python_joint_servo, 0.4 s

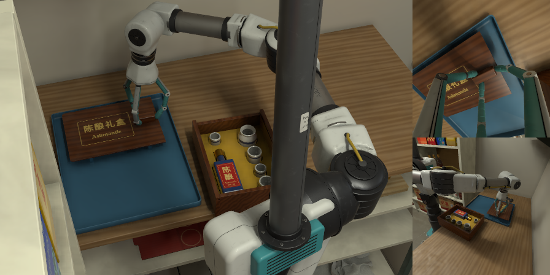R joints 100 21 -102 59 -77 80 20, 689 -44 47, 2 10 -99, -96 -28 -4, 40, tips 0 -18 199, 38 22 199, -14 9 199. Torso joints 289. Base. Camera -424 403 1223, 59 -35 -73, -51 -86 0
arm.servo_j([1.751, 0.368, -1.776, 1.026, -1.339, 1.395, 0.349])
arm.gripper.move(0.040)
arm.move_thumb(0.000, -0.018, 0.199)
arm.move_index(0.038, 0.022, 0.199)
arm.move_middle(-0.014, 0.009, 0.199)
torso.move(0.289)
base.move(0.000, 0.000, 0.000)

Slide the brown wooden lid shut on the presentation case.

arm.servo_j([1.785, 0.368, -1.764, 1.027, -1.326, 1.431, 0.352])
arm.gripper.move(0.023)
arm.move_thumb(0.000, -0.002, 0.194)
arm.move_index(0.025, 0.014, 0.197)
arm.move_middle(0.004, -0.005, 0.191)
